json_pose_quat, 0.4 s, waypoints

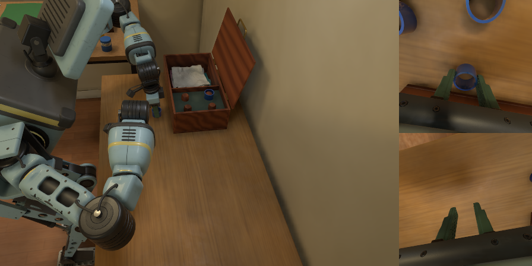R 391 -187 140, 0 0 -100, 1 100 0, 32. L 471 148 23, 13 0 -99, 2 100 0, 40. Base. Camera 407 -810 959, 18 64 -74, 98 -19 7
{"right": {"position": [0.391, -0.187, 0.140], "rotation": [0.002, -0.007, -1.000, 0.001], "gripper": 0.032}, "left": {"position": [0.471, 0.148, 0.023], "rotation": [0.066, 0.011, 0.998, 0.000], "gripper": 0.040}, "base": [0.000, 0.000, 0.000]}

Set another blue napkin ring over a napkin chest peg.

{"left": {"position": [0.470, 0.146, 0.070], "gripper": 0.037}}
